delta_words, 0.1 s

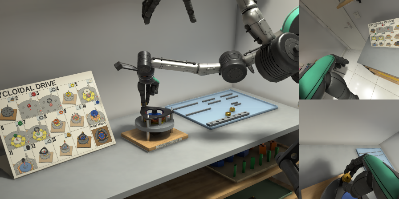R -22 639 1755, -2 100 0, 16 1 99, 17, tips 14 29 124, 25 62 126, 6 61 125, -10 41 56, -22 41 51. L 52 207 1199, 0 100 -1, 100 0 3, 96, tips 15 12 123, 21 -106 124, 4 -106 125, -13 -107 122, -28 -104 102. Base. Camera 1572, 0 34 94, 100 0 0

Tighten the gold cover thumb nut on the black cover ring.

R near 1 ccw 1 close 15t502509497i498494498m500497499r500501500l500500500 L left 1 B500500500
